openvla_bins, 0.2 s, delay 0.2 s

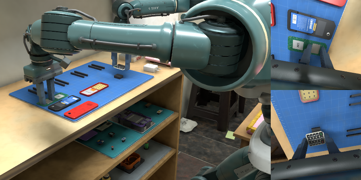R -54 -95 1177, -4 89 45, -85 -27 45, 47. L -283 27 995, 0 91 41, -57 33 -75, 25. Base. Camera 458, 1 -91 -41

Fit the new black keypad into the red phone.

155 118 136 149 90 128 104 138 114 129 128 81 106 135 128 128 128
